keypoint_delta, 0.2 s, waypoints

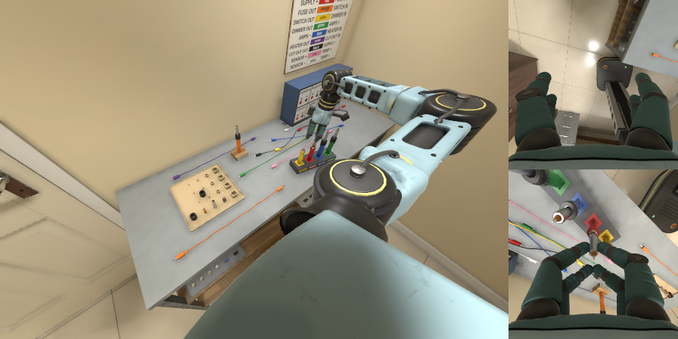R 244 448 564, -8 100 2, -29 0 -96, 8, tips 19 -11 131, 19 13 131, -19 6 129, -19 -7 129. L -433 291 -79, 0 100 0, 62 0 78, 112, tips 19 66 131, 19 -66 131, -19 -66 131, -19 66 131. Base. Head -52 50. Camera 619, 0 76 65, 100 0 0

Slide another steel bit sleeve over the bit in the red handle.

R500504500503500508498500492t500495500i500505500m500505500r500495500 L500500500 B500500500 E501500
